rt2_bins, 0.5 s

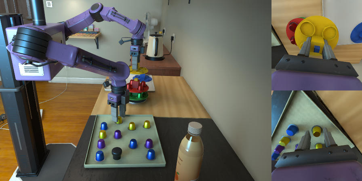R 454 -314 34, 0 0 -100, 62 79 0, 42. L 550 7 179, -1 0 -100, 34 94 0, 38. Base. Camera 457 -1099 490, 8 92 -38, 100 -7 3

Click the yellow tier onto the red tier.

0 128 128 128 128 128 128 140 128 91 115 127 127 128 185 128 128 128
